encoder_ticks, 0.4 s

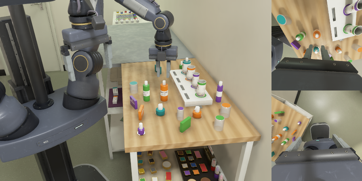R joints -48 30 1 73 -13 92 50, 373 56 310, 0 0 -100, 0 -100 0, 110. L joints 32 -2 0 112 -20 61 99, 299 426 148, 0 0 -100, 84 55 0, 30. Torso joints 503. Base. Camera 925 -225 564, -69 54 -48, 64 76 -5
1500,2388,2055,2884,1896,3095,2618,110,2415,2025,2043,3317,1826,2737,3169,30,503,0,0,2048

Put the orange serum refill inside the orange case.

1499,2387,2055,2885,1896,3095,2618,110,2417,2045,2041,3340,1818,2695,3191,30,503,0,0,2048
